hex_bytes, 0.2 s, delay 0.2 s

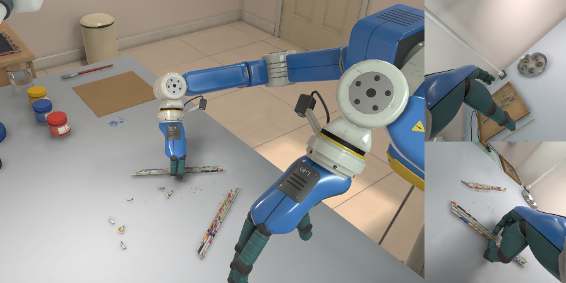R -79 693 817, 0 100 0, 7 0 -100, 10, tips 17 25 107, 19 57 108, 6 44 71. L 80 412 333, 0 100 0, 79 0 61, 96, tips 15 12 123, 21 -106 124, 4 -106 125. Camera 692, 1 59 81, 100 -1 0

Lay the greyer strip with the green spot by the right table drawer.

800800752800800800FFF8008008008008008008008007EC800800800800800800000800800800800800800800800800
